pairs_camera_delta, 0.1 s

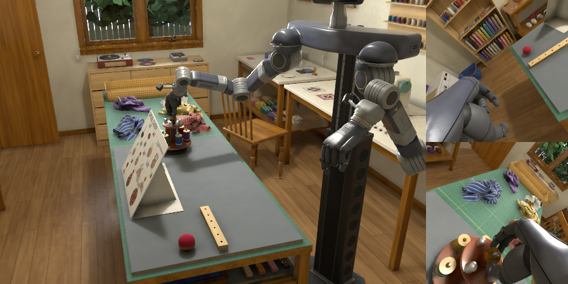R -193 -130 1955, 1 92 40, -46 -35 82, 22, tips 15 27 124, 24 65 125, 6 64 124, -10 42 56, -22 42 51. L 341 75 1148, 2 92 39, 94 -15 32, 19, tips 15 -23 124, 15 -70 125, 7 -43 74, -10 -40 66, -21 -39 59. Base. Camera 841, -2 -92 -39

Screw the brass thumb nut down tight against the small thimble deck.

R: position x=+0 y=-4 z=+0 rotation rx=-0.1 ry=-6.0 rz=-2.6 grip=-13 thumb thumb_x=+0 thumb_y=-1 thumb_z=+0 index index_x=+0 index_y=+1 index_z=+0 middle middle_x=+0 middle_y=+1 middle_z=+0 ring ring_x=+0 ring_y=+0 ring_z=+0 little little_x=+0 little_y=+0 little_z=+0 | L: position x=+0 y=+0 z=+0 grip=+1 thumb thumb_x=+0 thumb_y=+0 thumb_z=+0 index index_x=+0 index_y=+0 index_z=+0 middle middle_x=+0 middle_y=+0 middle_z=+0 ring ring_x=+0 ring_y=+0 ring_z=+0 little little_x=+0 little_y=+0 little_z=+0 | base forward=+0 left=+0 turn_left=+0.0
